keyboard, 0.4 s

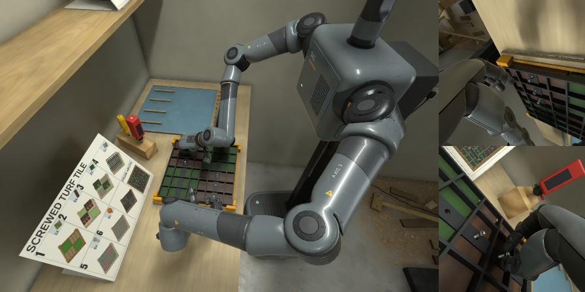R -149 805 632, -11 94 32, -97 -17 15, 0, tips 17 35 123, 24 57 125, 6 44 71, -13 41 63. L -56 729 364, -2 24 97, -77 -63 14, 94, tips 17 8 123, 29 -101 125, 6 -103 125, -13 -40 67. Base. Camera 1726, 0 77 63, 100 0 0

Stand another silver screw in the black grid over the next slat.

R> f3
